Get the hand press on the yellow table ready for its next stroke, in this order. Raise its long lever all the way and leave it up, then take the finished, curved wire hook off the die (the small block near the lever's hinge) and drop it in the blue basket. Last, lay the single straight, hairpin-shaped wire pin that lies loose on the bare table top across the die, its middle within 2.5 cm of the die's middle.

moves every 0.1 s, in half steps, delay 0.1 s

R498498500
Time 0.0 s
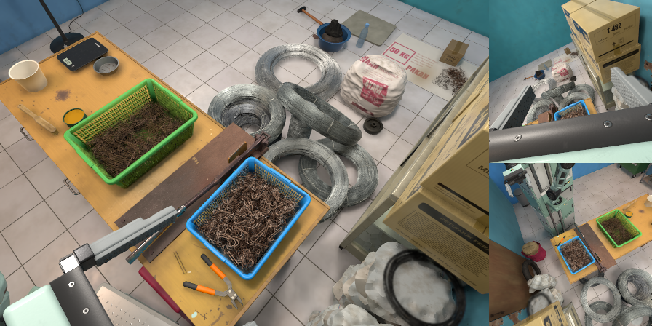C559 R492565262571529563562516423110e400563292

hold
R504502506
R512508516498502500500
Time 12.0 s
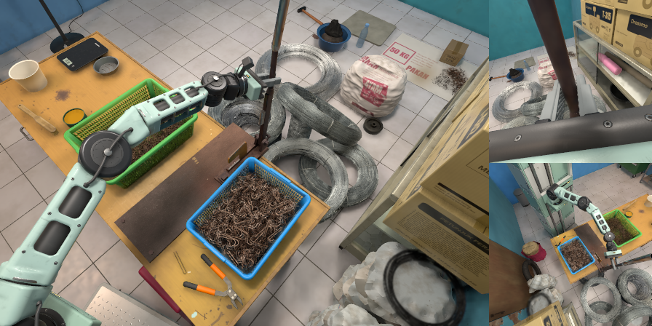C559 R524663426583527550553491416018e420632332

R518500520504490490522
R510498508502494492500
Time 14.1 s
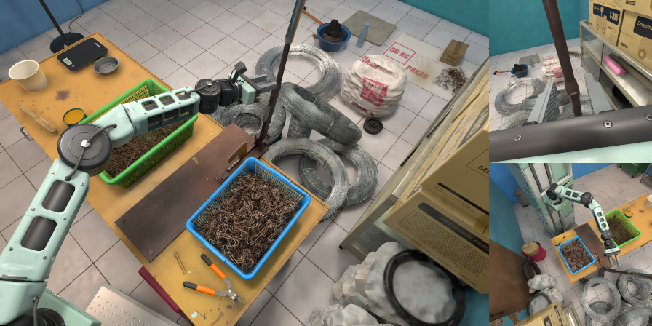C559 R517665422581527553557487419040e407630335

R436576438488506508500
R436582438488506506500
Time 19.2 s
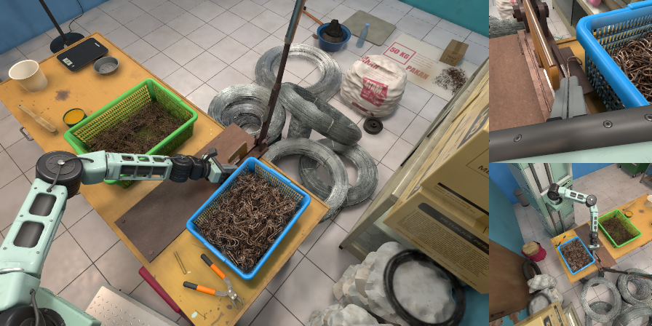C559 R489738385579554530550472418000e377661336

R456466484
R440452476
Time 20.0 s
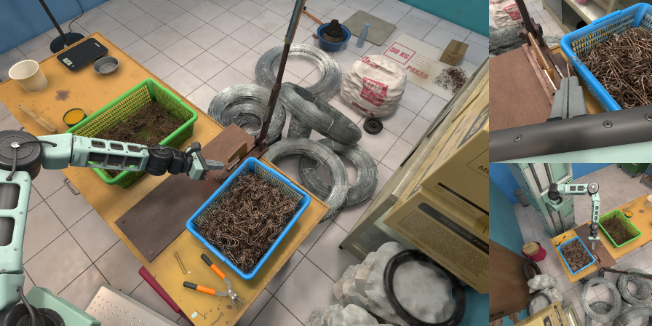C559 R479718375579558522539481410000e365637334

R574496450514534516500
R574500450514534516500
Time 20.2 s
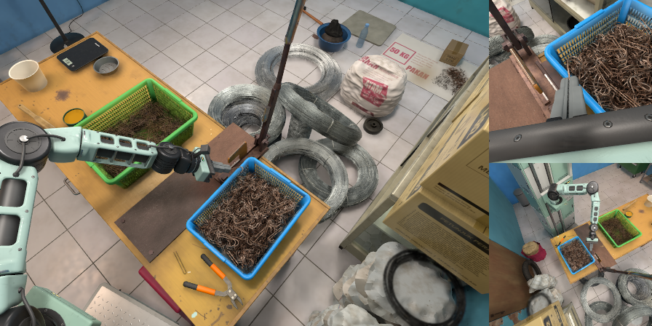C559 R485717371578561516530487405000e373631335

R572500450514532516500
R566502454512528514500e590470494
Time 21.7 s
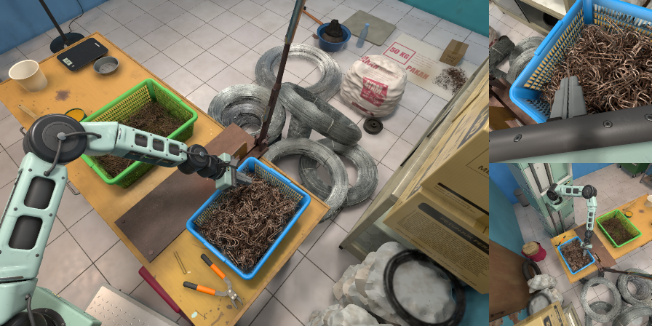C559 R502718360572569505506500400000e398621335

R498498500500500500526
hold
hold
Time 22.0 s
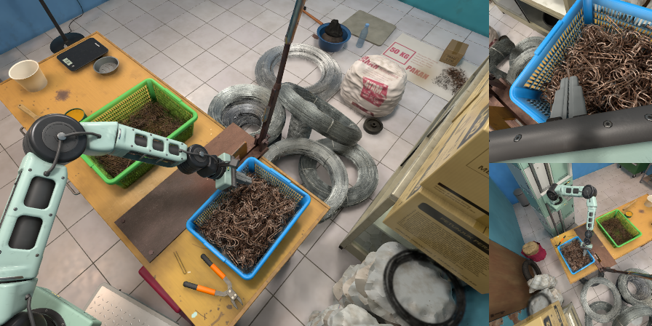C559 R502718360572570504506500400000e398621335

hold
hold
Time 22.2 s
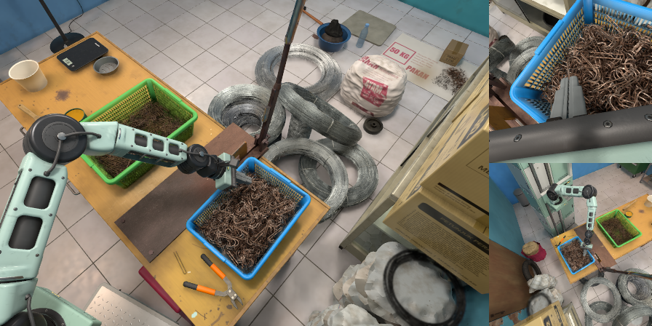C559 R502718360572570504506500400001e398621335

hold
R498498496
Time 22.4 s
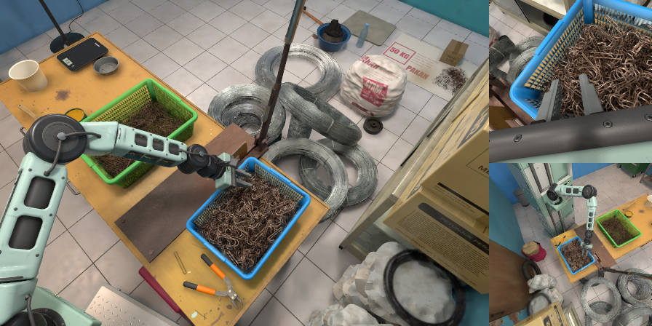C559 R502718360572570504506500400026e398621335

R492496490500504500500
R480492482502510502500
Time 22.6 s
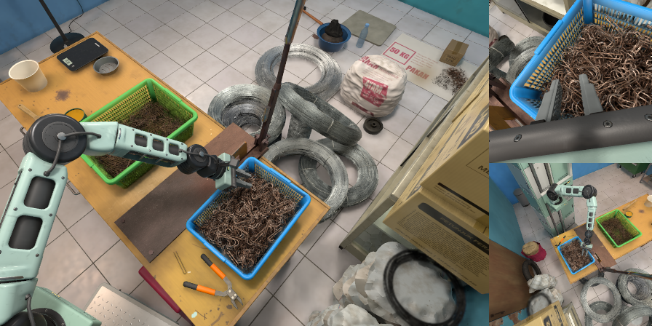C559 R502718360572570504506500400026e398621335

R462484468502518504500
R446478452504524506500
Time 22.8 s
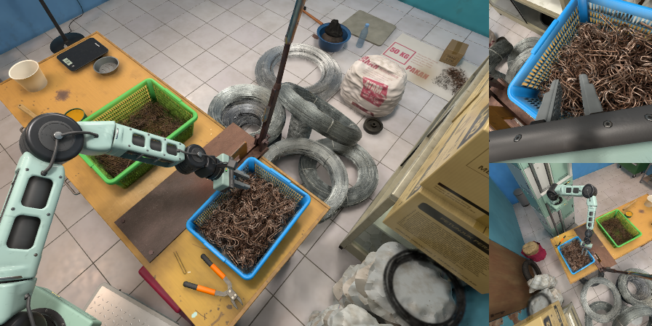C559 R499717358571570502502501400026e397620335

R430476438504532508500
R422478428504536508500
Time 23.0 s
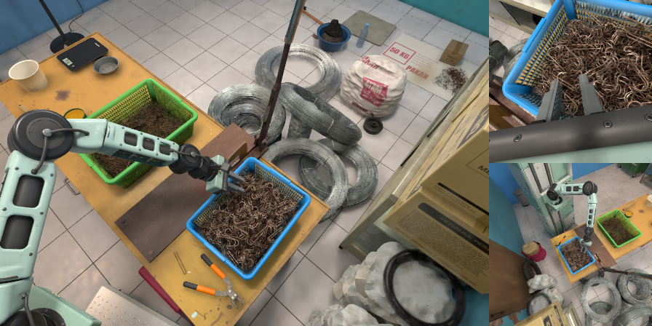C559 R494715353570572497494502400026e393617334

R418486426504538510500
R416492424504538510500
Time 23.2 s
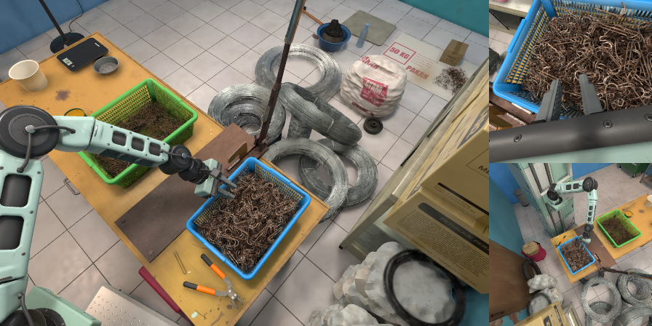C559 R486713346567574489481503402026e389612332

R418496424504538510500
R418498424504538510500
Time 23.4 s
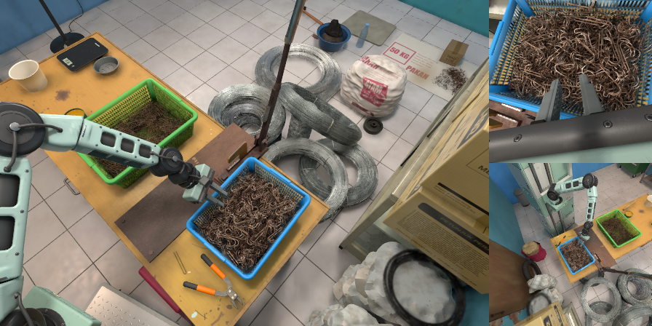C559 R479713339563576483469504405026e385608331

R418500426504538510500
R418500428504538510500
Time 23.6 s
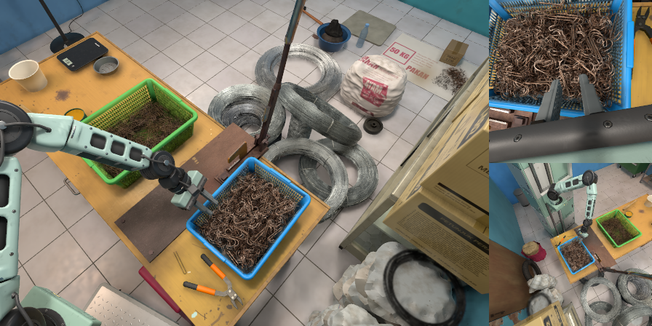C559 R471713332558578476457504410026e381605329

R418500428504538510500e474472482
R418502428504538510500
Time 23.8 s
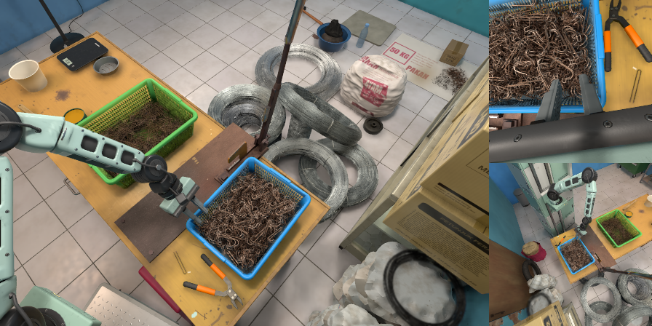C559 R463713325552580471446504416026e379601327

R418512428504538510500
R422528432504538510500
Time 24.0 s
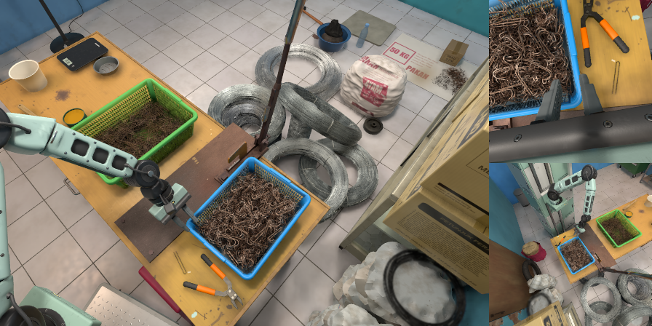C559 R455713318545582466436503423026e376599325

R434554442504536508500
R446578454502530508500
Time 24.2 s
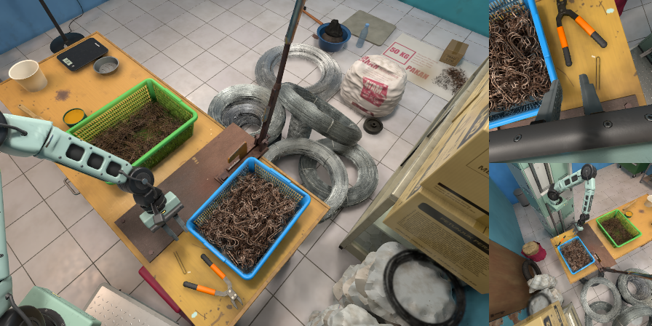C559 R448716312538584462427503432026e376597324

R460590464502524506500
R470584474502520506500
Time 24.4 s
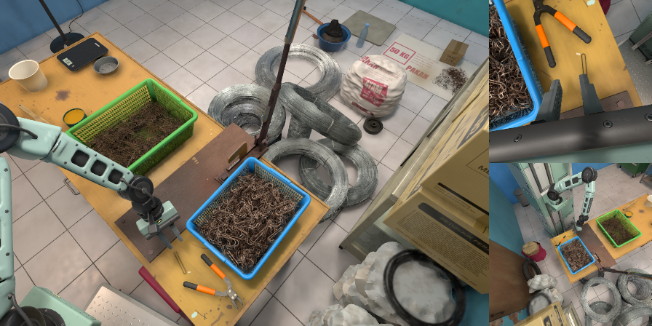C559 R443725308532585459420501440026e378601326

R480562484502514504500
R488540490502508504500
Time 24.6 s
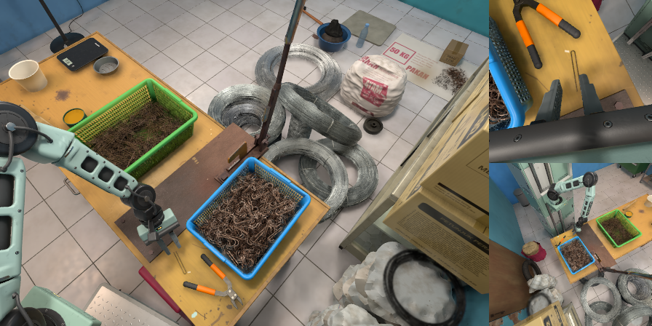C559 R441731306530586458417501444026e381606329

R494518496
hold
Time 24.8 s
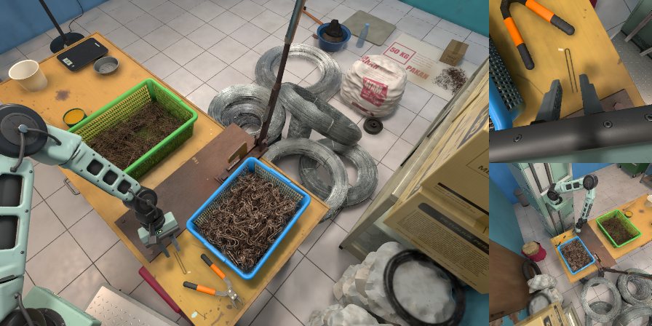C559 R440736305527586457416500446026e383609331

hold
hold
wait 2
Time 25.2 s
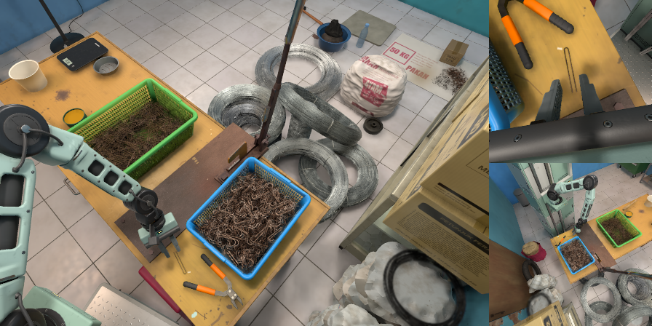C559 R439737305527587457415500447026e384610331

R502498498
hold
hold
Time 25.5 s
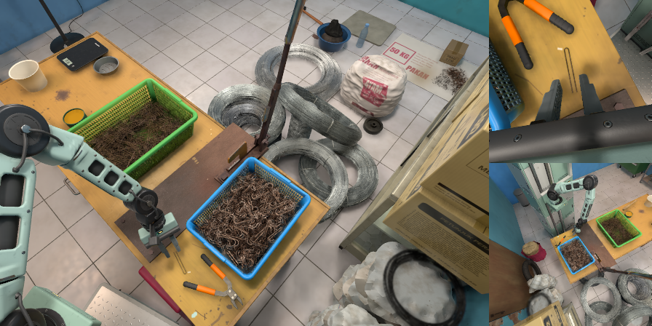C559 R440737305526587457415500447026e384610331

R498498498
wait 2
R500506498
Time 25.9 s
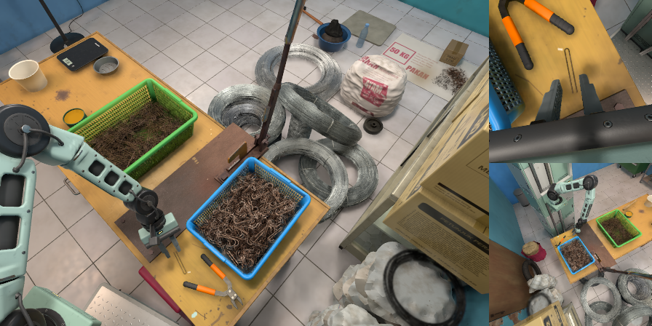C559 R440737305527587457415500447026e384610331

R500516498
R500534496500502498500
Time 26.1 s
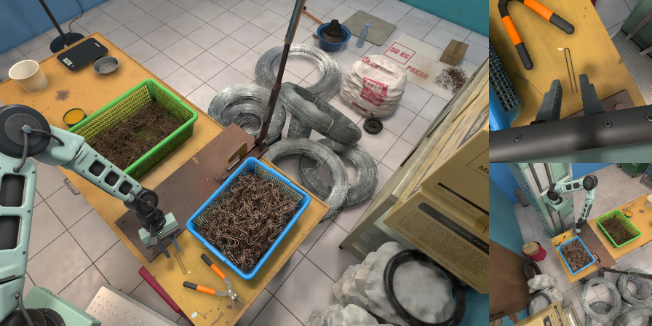C559 R440737305527587457415500447026e384610331

R498544498
R498542498
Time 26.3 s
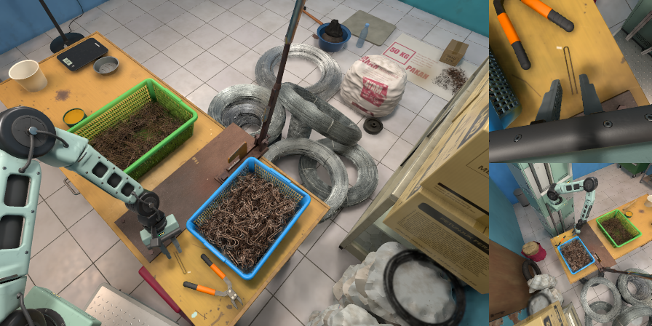C559 R440741304527586457415500447026e385613332

R500532500502500500500
R500522498
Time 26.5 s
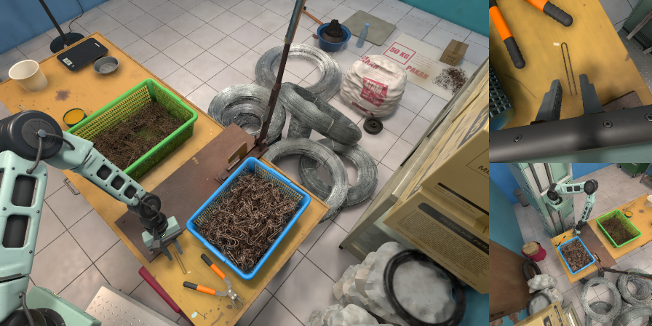C559 R440745304527586457415500447026e386617334

R498516498
R498508500
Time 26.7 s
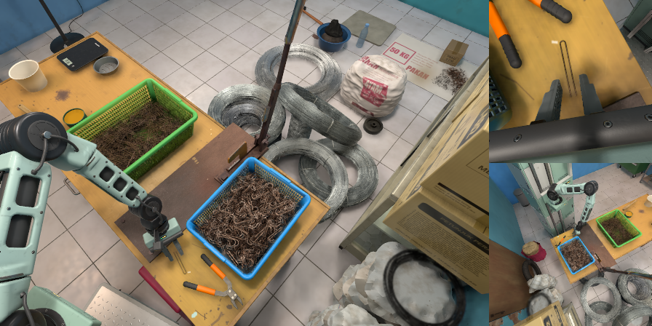C559 R440747304527586457415500447026e387619334

hold
R500500500500500500495
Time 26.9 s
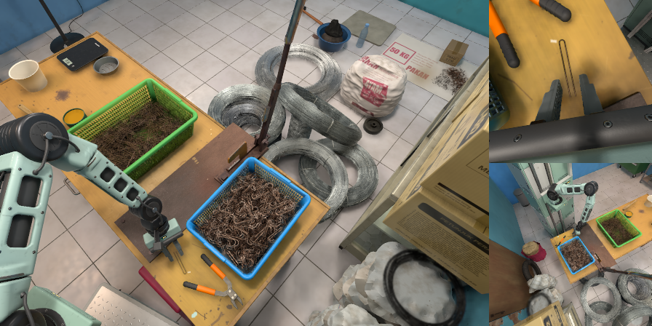C559 R440748304527586457415500447026e387620335

hold
hold
R500502500502500500495
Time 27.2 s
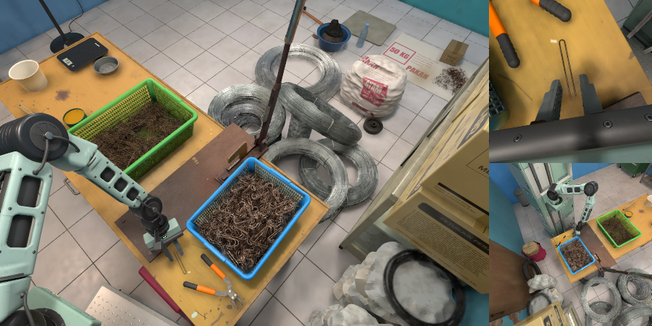C559 R440748304527586457415500447021e387620335

hold
R498502498500500500495
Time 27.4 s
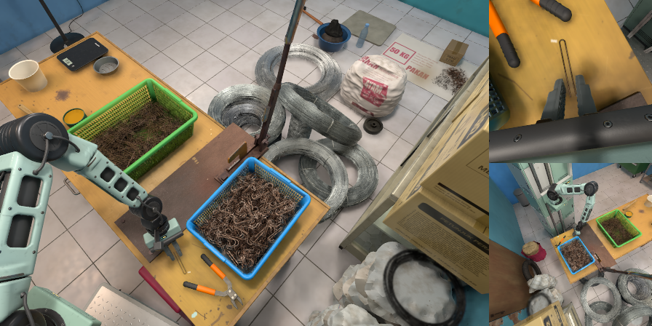C559 R440748304527586457415500447016e387620335

hold
R500502500500500500497
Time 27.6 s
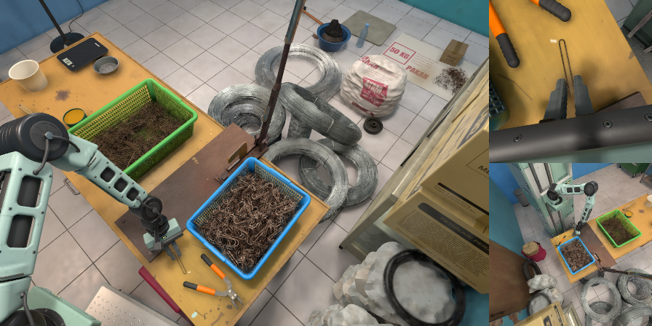C559 R440748304527586457415500447011e387620335

hold
R500502500502500500497
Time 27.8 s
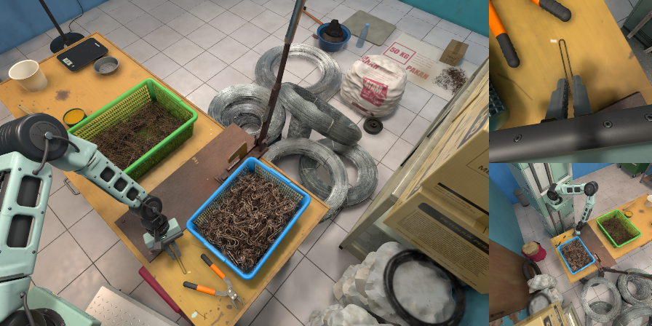C559 R440748304527586457415500447009e387620335

hold
hold
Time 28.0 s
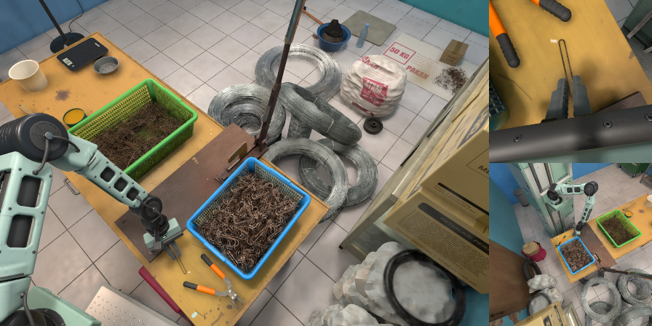C559 R440748304527586457415500447008e387620335

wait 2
R500490498
R498476502e488482494
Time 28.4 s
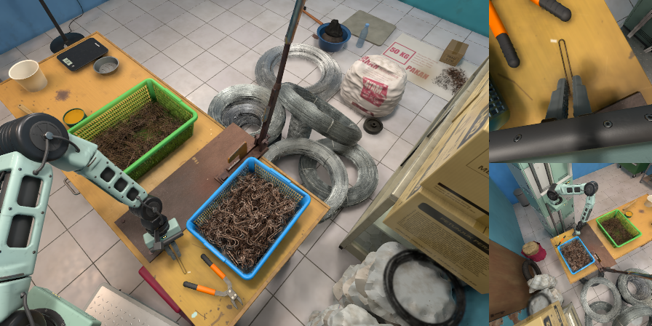C559 R440748304527587457415500447008e387620335

R490460522502498498500
R478454548504494496500
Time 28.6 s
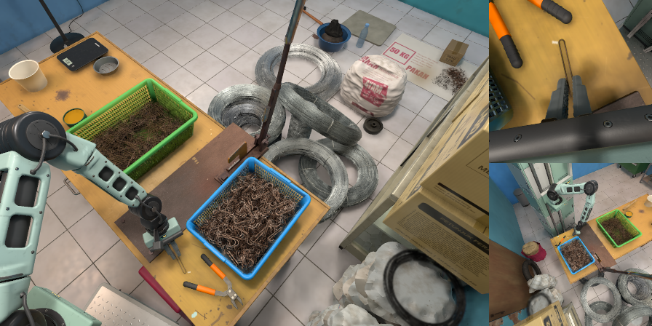C559 R440746305527587458415501447008e386618334

R466456574506492492500
R458464590508490490500
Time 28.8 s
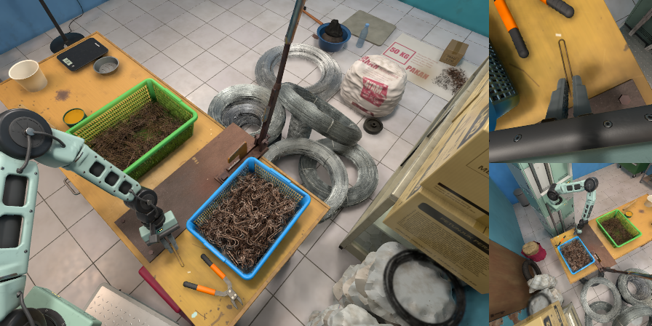C559 R438741310529587460416503445008e381615333

R455468602508490488500
R461470604508488488500
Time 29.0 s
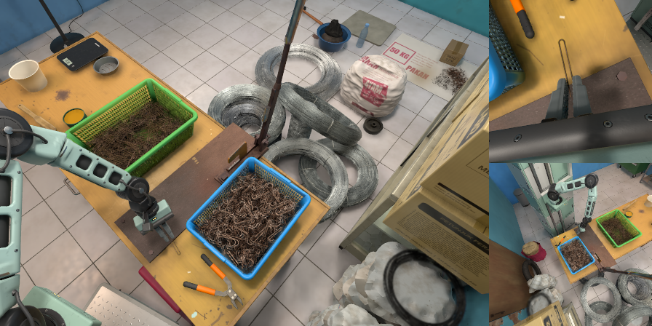C559 R433738320533587463418507443008e373613331

R481474608510488488500
R505476610510488488500e462520496
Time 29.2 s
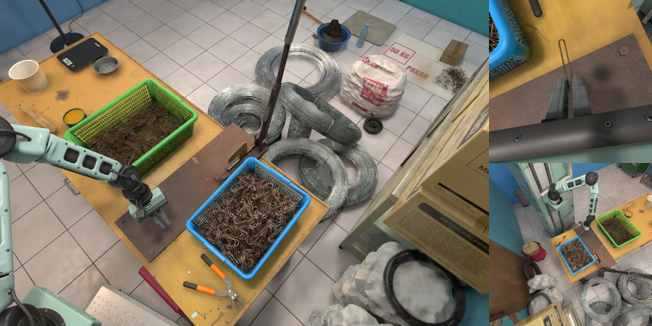C559 R430735330538586467421512440008e365613329

R535482604510490490500e492530508
R558488598508490490500e518532516
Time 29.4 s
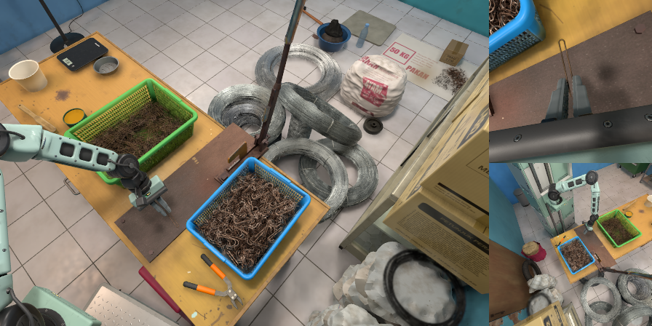C559 R431733341543586471424517437008e361615329

R576494590508492490500e540536522
R580494586508492490500e544538522
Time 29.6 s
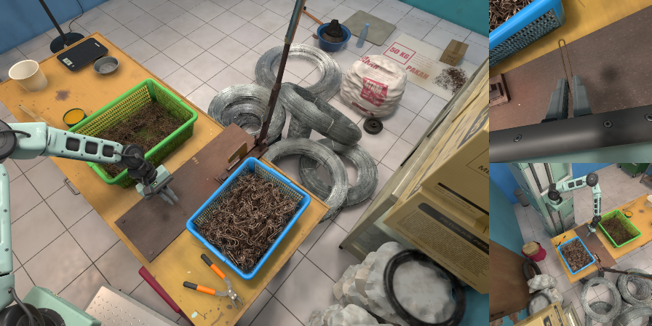C559 R438732350546585475426521436008e362618330

R582494582508492492500e550540522
R582494582508492492500
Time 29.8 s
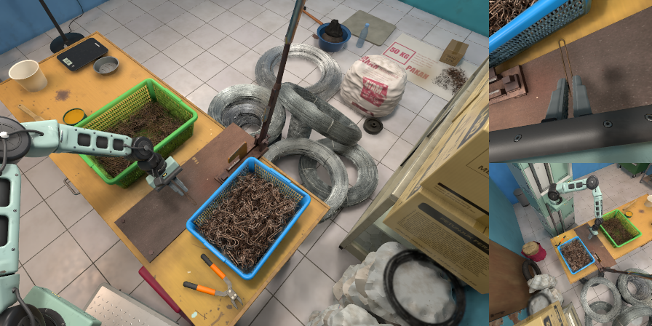C559 R445732359549584478429525434008e367622332

R584494582508492492500
R582494582508490492500
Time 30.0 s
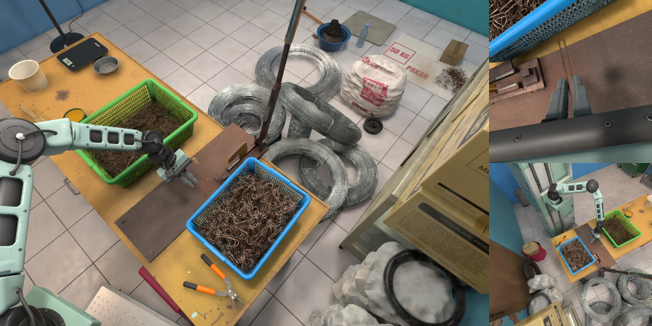C559 R453732367552583481431528433008e372626334

R580496580508492492500
R578502576506494492500
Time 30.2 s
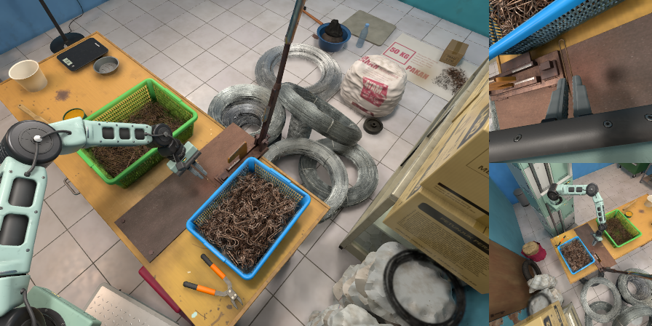C559 R462731375554583485434531432008e378630336

R572508568504496494500
R564512558
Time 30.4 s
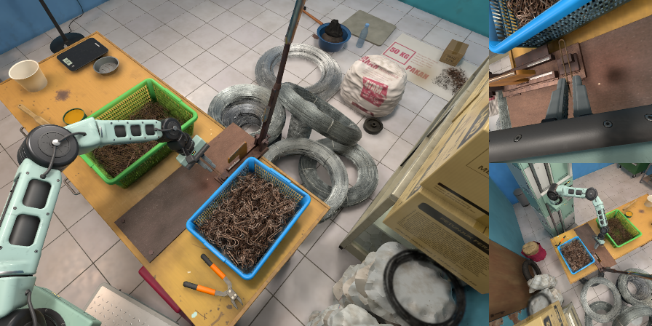C559 R469732383557581487436534431008e385635337

R546510542
R530508528
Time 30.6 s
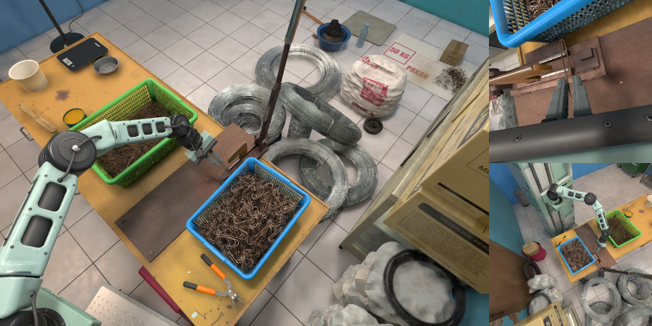C559 R475733388557581487436534431008e393641338

R514504514
hold
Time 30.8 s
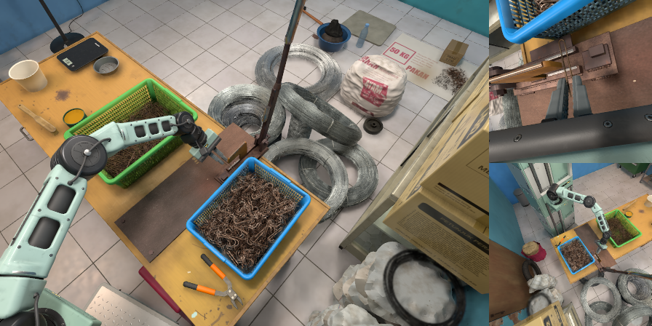C559 R478734390557581487436534431008e398645338

hold
hold
hold
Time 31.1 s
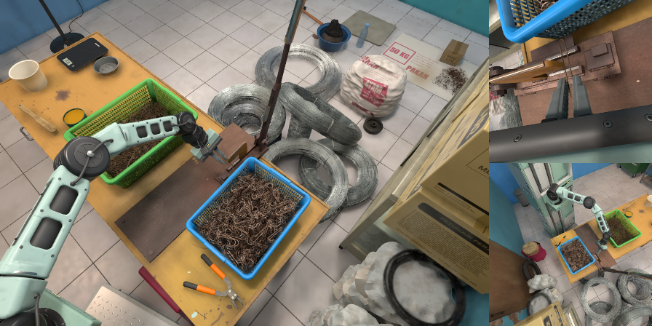C559 R478734391557581488436534431008e399646337

R506502504
R512506512
R520514516
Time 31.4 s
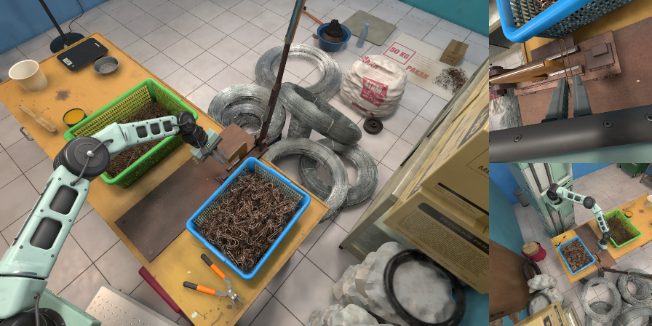C559 R478735391557581488436534431008e399646337

R520516516502498502500
R514518512
